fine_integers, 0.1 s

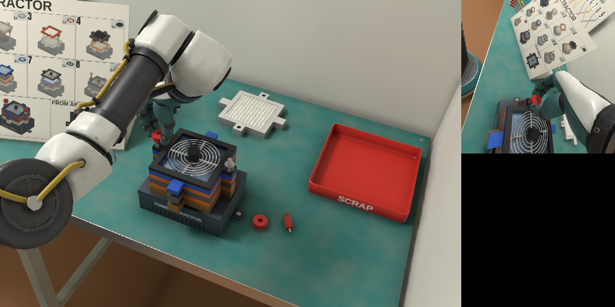R 451 -382 146, 0 -1 -100, 42 91 0, 19, tips 16 29 124, 24 62 125, 6 63 126, -10 41 58, -22 41 52. Base. Camera -125 -735 733, 68 25 -69, 39 -92 6
45118,-38230,14614,6811,30626,-94,1876,1624,2901,12425,2392,6228,12541,635,6327,12562,-992,4102,5763,-2160,4098,5213,0,0,0

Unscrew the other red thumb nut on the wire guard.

45290,-38231,14614,3108,31266,-34,469,1575,3302,12325,2297,6030,12491,585,6076,12511,-999,4116,5734,-2125,4099,5211,-1,-15,0
